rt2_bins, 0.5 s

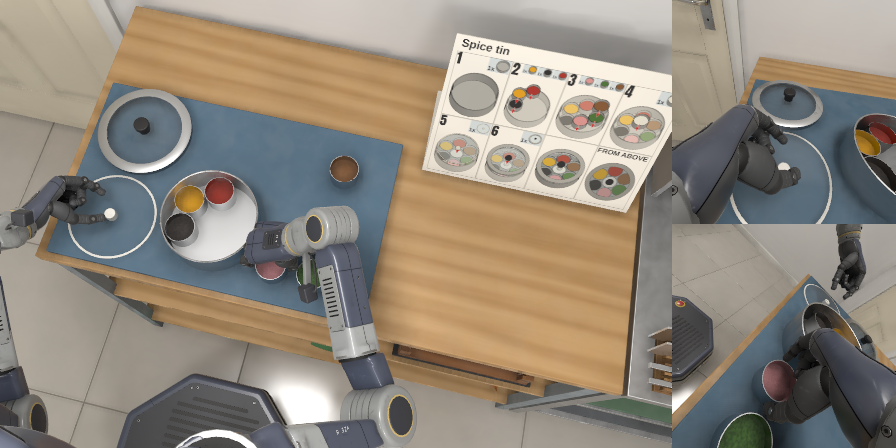R 439 -138 58, 0 0 -100, -14 99 0, 42, tips 15 8 125, 15 85 125, 6 44 74, -10 40 66, -21 39 59. L 474 206 83, 23 -65 -72, -94 -34 0, 22, tips 15 -21 125, 15 -73 126, 6 -43 75, -9 -40 66, -21 -39 60. Base. Camera 164 -326 1212, 31 7 -95, 23 -97 0

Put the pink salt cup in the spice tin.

0 128 128 126 128 128 128 202 128 134 127 129 120 127 128 128 126 128 128 126 128 128 126 128 128 128 128 128 128 199 128 128 128 128 128 128 128 128 128 128 128 128 128 128 128 128 128 128
